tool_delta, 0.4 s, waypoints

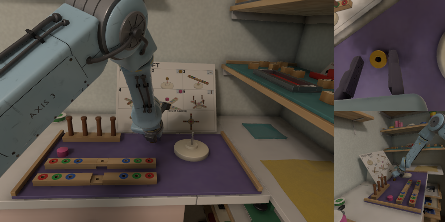R -13 386 693, 17 77 61, 96 1 -28, 43. Camera 418, 2 38 93, 100 -5 0

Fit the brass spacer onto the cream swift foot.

R496498507500502500500
